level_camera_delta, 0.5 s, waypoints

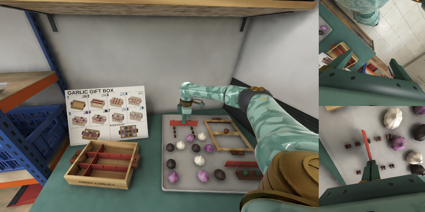R 147 468 576, 1 100 0, -2 0 -100, 2. L -261 118 -22, 0 100 0, -76 0 -65, 110. Base. Head -40 32. Camera 535, 0 53 85, 100 0 0

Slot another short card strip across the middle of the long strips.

R431451449500523500498 L500500500 B500500500
